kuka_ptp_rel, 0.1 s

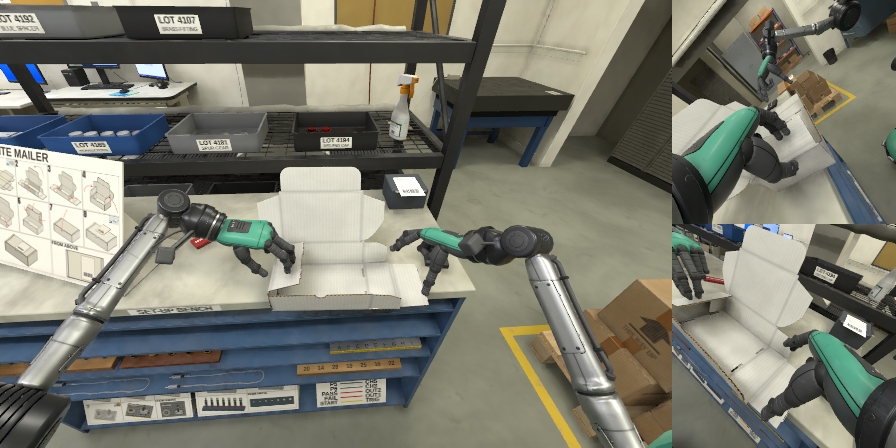R joints 4 25 10 116 55 -75 -2, 464 -230 280, 4 41 -91, 96 25 16, 96, tips 15 -12 123, 24 105 124, 6 107 125, -10 40 66, -22 39 60. L joints 44 23 -30 76 92 -86 -70, 496 61 284, -5 -35 -94, 11 93 -35, 42, tips 15 -19 125, 24 -75 125, 6 -76 126, -10 -40 66, -21 -39 59. Torso joints 321. Base. Head -8 36. Camera 109 -13 709, 77 -11 -63, -14 -99 1

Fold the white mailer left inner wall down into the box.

R: PTP_REL {A1 3.58, A2 -0.25, A3 -0.31, A4 -6.53, A5 3.30, A6 1.44, A7 -4.82}
R: GRIP(95.9)
L: PTP_REL {A1 -0.09, A2 0.08, A3 0.03, A4 0.24, A5 0.00, A6 0.03, A7 0.10}
L: GRIP(41.3)
